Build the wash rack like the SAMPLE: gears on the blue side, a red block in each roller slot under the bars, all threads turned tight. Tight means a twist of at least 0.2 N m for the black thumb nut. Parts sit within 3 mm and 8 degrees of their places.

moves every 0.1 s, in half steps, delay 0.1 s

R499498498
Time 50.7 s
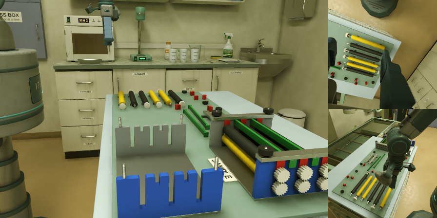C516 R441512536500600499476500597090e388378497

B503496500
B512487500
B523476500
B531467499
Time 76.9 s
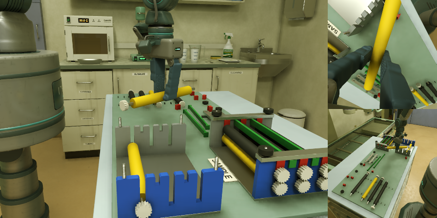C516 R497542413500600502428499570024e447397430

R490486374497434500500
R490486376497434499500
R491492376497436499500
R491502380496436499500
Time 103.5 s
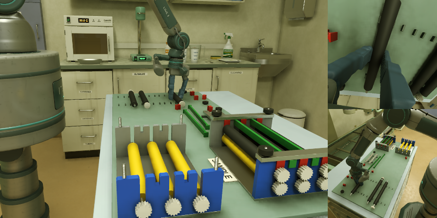C516 R511571531492600498402491482024e462433501

R496442485
R495424465
R493428428
R490448396500500500500
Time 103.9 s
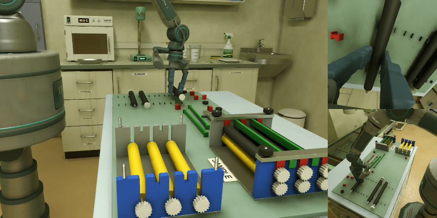C516 R511561528492600498402492482024e460424498

R487466377500500498500
R487474373
R486476373
R486476373498500498500
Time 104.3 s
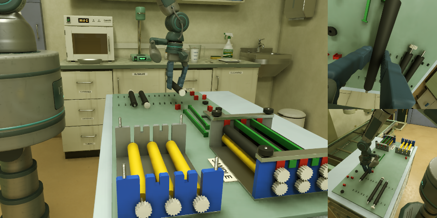C516 R508552500493600499402493482024e458410480

R486478373
R487478373
R487478373498500498500
R487476373
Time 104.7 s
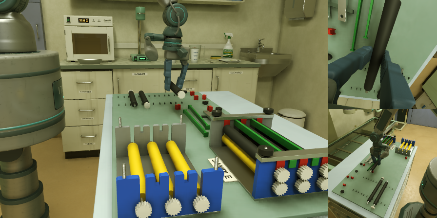C516 R505548473494600500402494482024e456403464

R485476372
R486478372
R488478373498500498500
R488478373
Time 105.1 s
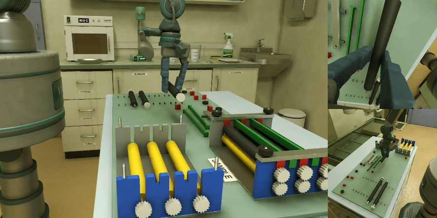C516 R502544450495600500402495482024e453399452

R486476372498500498500
R486476374498500498500
R486476374
R487478374498500498500
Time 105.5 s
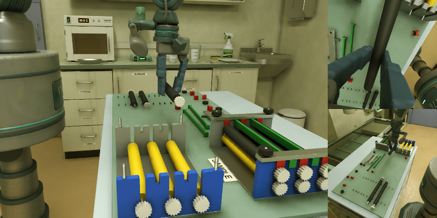C516 R499540419497600501402497482024e447397433

R487478374
R487476374
R488476374498500498500
R486480374
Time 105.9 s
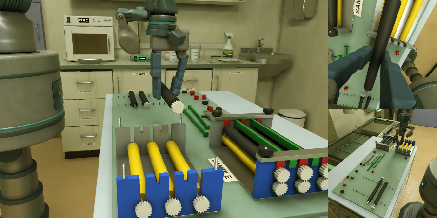C516 R497536396498600501402498482024e444397423

R485498378
R488522386496502497500
R493552417
R496570453
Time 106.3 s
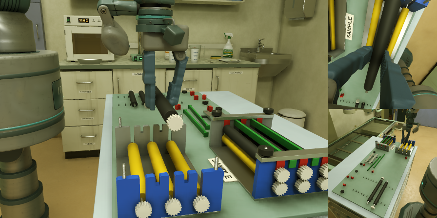C516 R494536370499600501402499482024e441402409

R499560482
R499538496
R498514502
hold
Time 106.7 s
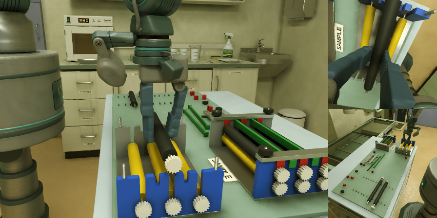C516 R493549363499600500401499483024e445411403

R500498502
hold
hold
hold
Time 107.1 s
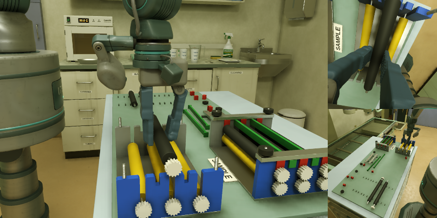C516 R493550363500600500401500483024e445412402

R495494503
R495494505
R497496506
hold
hold
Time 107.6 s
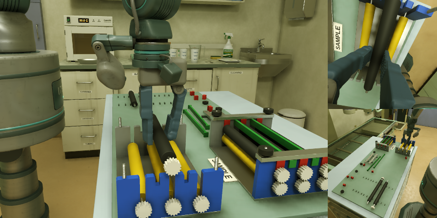C516 R493550364500600500401500483024e445411403

hold
R498498500500500498500
R500504500
R500512500
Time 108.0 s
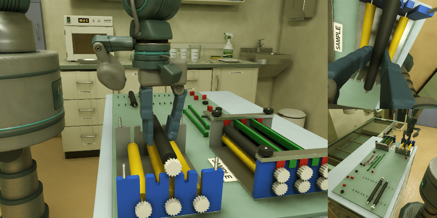C516 R493550364500600500402500483024e445412403

R500520500
R500526502
R498528502
R498526502
